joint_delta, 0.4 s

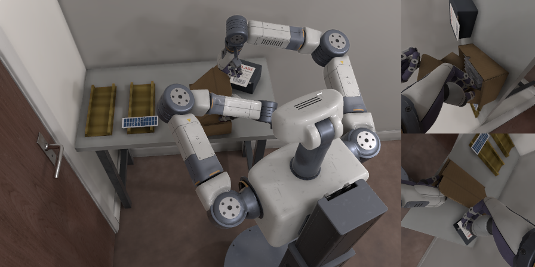R joints 106 21 -83 84 93 -99 0, 540 -81 1017, -11 -55 -83, 46 71 -53, 0, tips 15 42 124, 24 52 125, 6 48 125, -10 41 60, -22 41 55. L joints 109 3 -109 117 58 -106 64, 467 26 905, 30 73 -62, -89 44 9, 0, tips 16 -35 125, 26 -48 124, 4 -47 124, -12 -49 120, -25 -50 109. Torso joints 566. Base. Camera -284 435 2049, 52 -22 -83, -44 -90 -4

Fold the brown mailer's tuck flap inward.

R495497497496498502499500t500504498i500498499m500501500r500500501l500500500 L496509503504501509506500t508478492i493513493m501505496r500501500l490501500 B500500500
